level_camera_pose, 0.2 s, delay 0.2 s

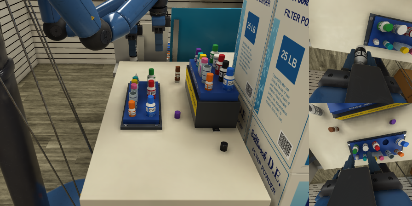R 22 340 1051, 4 100 5, 1 5 -100, 42. L -92 406 1170, 2 100 1, -1 1 -100, 34. Base. Camera 566, 1 50 87, 100 -1 0
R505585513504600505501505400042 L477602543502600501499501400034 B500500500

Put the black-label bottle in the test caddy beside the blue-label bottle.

R520581488513599510501510401042 L486601514503600500499500400000
